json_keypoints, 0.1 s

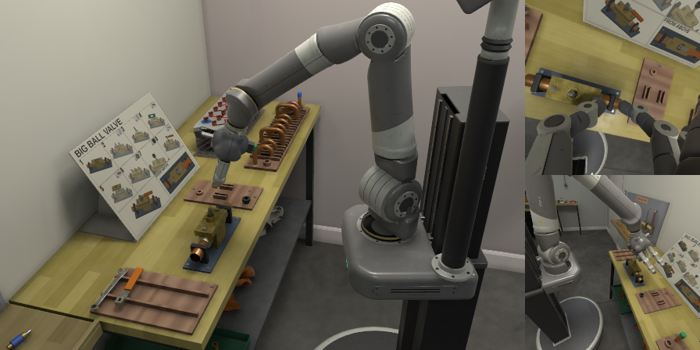R 511 -198 175, 36 -17 -92, -3 -99 16, 18, tips 0 -22 176, 30 124 157, 0 19 178, -30 121 160. Base. Camera 306 1044 932, 5 -85 -52, -100 -3 -4
{"arm": {"points": [467.5, -178.0, 284.9, 511.3, -179.2, 171.6, 510.1, -216.4, 177.8], "thumb": [0.0, -22.0, 175.8], "index": [30.3, 124.4, 157.3], "middle": [0.0, 19.1, 177.9], "ring": [-30.3, 121.1, 160.2]}, "base": [0.0, 0.0, 0.000]}

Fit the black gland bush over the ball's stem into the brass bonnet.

{"arm": {"points": [433.6, -212.0, 297.0, 482.1, -217.6, 185.8, 475.1, -254.5, 191.0], "thumb": [0.0, -22.1, 175.8], "index": [30.3, 123.7, 157.7], "middle": [0.0, 19.2, 177.9], "ring": [-30.3, 124.6, 156.8]}, "base": [0.1, 0.0, 0.000]}
